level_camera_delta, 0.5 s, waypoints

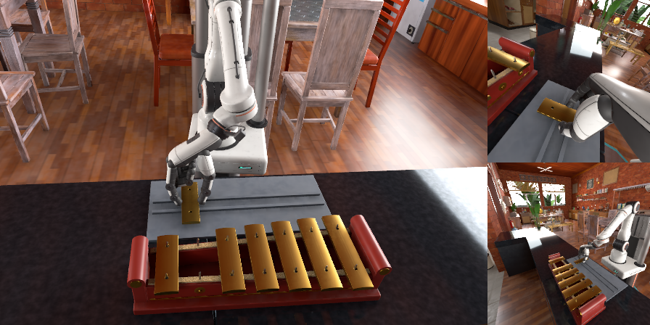R -93 678 681, 5 95 -31, -99 0 -15, 22, tips 21 36 177, 21 96 178, 9 62 98, -14 57 88, -30 57 78. Base. Camera 711, 5 62 78, 100 -8 0

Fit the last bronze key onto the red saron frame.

R505417475500500500485t504535489i506468489m500500494r500502494l499502495 B500500500
